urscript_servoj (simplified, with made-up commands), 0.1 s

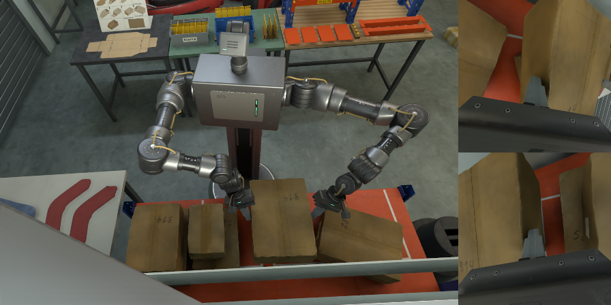R joints 97 2 -105 105 -55 -22 -4, 511 84 241, 35 38 -86, 28 -92 -29, 0. L joints 108 73 -122 122 -42 0 -39, 472 345 240, 33 -44 -84, -1 -89 46, 0. Torso joints 831. Base. Camera 885 121 1318, -53 -12 -84, -14 99 -6
right: servoj([1.6978, 0.0433, -1.8338, 1.8256, -0.9636, -0.3828, -0.0770])
right: rq_move(255)
left: servoj([1.8862, 1.2727, -2.1265, 2.1344, -0.7318, 0.0012, -0.6852])
left: rq_move(255)
set_torso([0.831])
set_base([0.000, 0.000, 0.0000])

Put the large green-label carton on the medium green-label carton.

right: servoj([1.6946, 0.0444, -1.8181, 1.8300, -0.9329, -0.3873, -0.0935])
left: servoj([1.8827, 1.2743, -2.1165, 2.1398, -0.7005, 0.0159, -0.6851])
set_base([0.000, 0.000, 0.0002])
